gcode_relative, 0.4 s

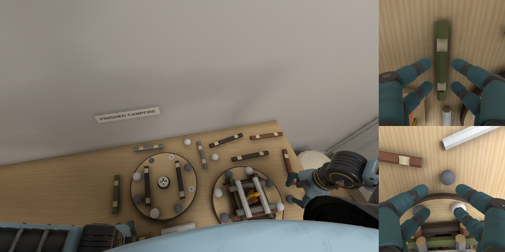R 184 -400 847, 0 0 -100, -99 11 0, 35, tips 18 -25 131, 19 26 131, -19 25 131, -19 -25 131. L 150 179 805, 0 0 -100, 100 -4 0, 26, tips 18 21 131, 19 -21 131, -19 -21 131, -19 21 131. Base. Camera 119 -14 1462, 54 -11 -84, -19 -98 0

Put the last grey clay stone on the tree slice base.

T1 G91 G1 X-6.4 Y-5.6 Z-30.3 A0.4 B0.4 C-0.3 S34.7
T2 G91 G1 X0.5 Y-0.3 Z0.0 A0.0 B0.0 C0.0 S25.3
